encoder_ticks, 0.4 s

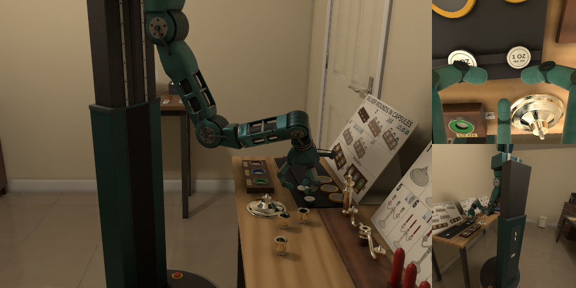R joints -13 20 89 40 -98 110, 472 164 38, -1 0 -100, 5 -100 0, 47, tips 0 -32 136, 28 16 137, -27 16 136. Torso joints 672. Base. Camera 968 -994 602, -55 77 -32, 81 58 0
1898,2275,3058,2501,931,3302,47,0,-32,136,28,16,137,-27,16,136,672,0,0,2048

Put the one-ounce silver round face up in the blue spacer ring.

1911,2330,2949,2498,963,3246,47,0,-32,136,28,16,136,-27,16,136,672,0,0,2048
